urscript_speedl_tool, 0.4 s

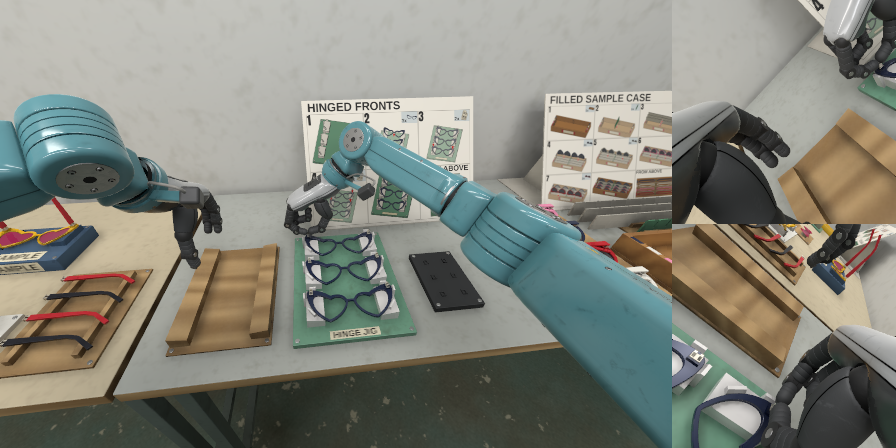R -63 355 440, -4 100 -2, -100 -4 -4, 0, tips 18 38 106, 20 53 108, 7 45 63. L -218 280 328, 0 100 -1, 4 -1 -100, 71, tips 15 -4 124, 21 -90 126, 4 -90 126. Base. Camera 393, 0 60 80, 100 0 0

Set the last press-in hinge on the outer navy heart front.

speedl(in_tool([-0.003, 0.000, 0.012, 0.00, 0.00, 0.00]), a=5) # right
rq_move(254) # right
set_thumb([0.000, 0.000, 0.000]) # right
set_index([0.000, 0.000, 0.000]) # right
set_middle([0.000, 0.000, 0.000]) # right
speedl(in_tool([0.000, 0.000, 0.000, 0.00, 0.00, 0.00]), a=5) # left
rq_move(67) # left
set_thumb([0.000, 0.000, 0.000]) # left
set_index([0.000, 0.000, 0.000]) # left
set_middle([0.000, 0.000, 0.000]) # left
set_base([0.000, 0.000, 0.000])
